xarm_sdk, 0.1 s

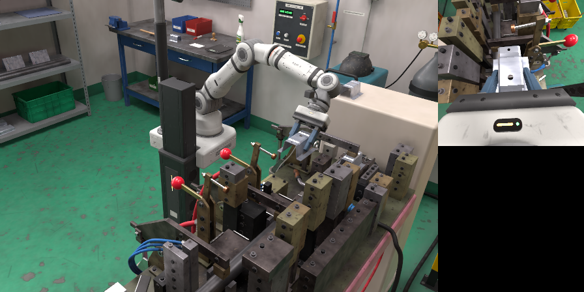R -234 -613 1290, -70 6 -71, 8 100 1, 54. Base. Camera -1278 -1061 1933, 69 51 -51, 60 -80 2
arm.set_servo_cartesian([-233.6, -613.2, 1290.3, 179.6, -44.8, 175.9])
arm.set_gripper_position(414)
base.move(0.0, 0.0, 0.0)

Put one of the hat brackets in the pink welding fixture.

arm.set_servo_cartesian([-260.3, -611.9, 1253.6, 178.1, -44.9, 177.3])
arm.set_gripper_position(338)
base.move(-0.1, 0.0, 0.0)
